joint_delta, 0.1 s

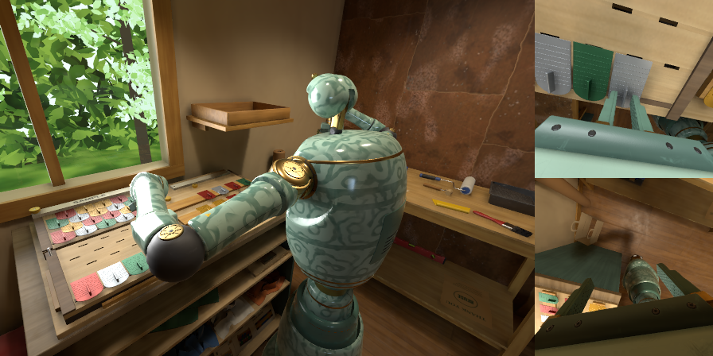R joints 153 90 -115 121 -137 150 -148, 337 -431 240, 0 1 -100, -86 -50 -1, 110. L joints 127 102 -120 119 -133 113 -18, 323 487 68, -6 0 -100, 1 -100 0, 24. Torso joints 285. Base. Camera -266 687 567, 62 -68 -40, -72 -69 6

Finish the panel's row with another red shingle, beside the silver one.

L499499509501499511495500 B500500500
